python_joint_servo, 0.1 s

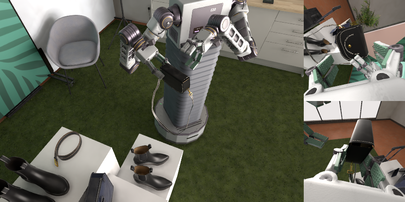R joints 2 42 47 130 -94 94 0, 455 -435 437, 74 44 -51, 39 -90 -22, 44. L joints 60 -10 -52 101 -142 70 107, 470 -329 479, 37 -84 -40, 16 -37 92, 106. Torso joints 509. Camera 1056 -718 1021, -60 22 -77, 36 93 -2
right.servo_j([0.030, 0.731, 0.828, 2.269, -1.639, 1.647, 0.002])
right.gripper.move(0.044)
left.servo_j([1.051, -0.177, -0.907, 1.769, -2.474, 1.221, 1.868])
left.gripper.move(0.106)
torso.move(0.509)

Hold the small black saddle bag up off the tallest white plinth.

right.servo_j([0.030, 0.728, 0.830, 2.270, -1.639, 1.645, 0.000])
right.gripper.move(0.035)
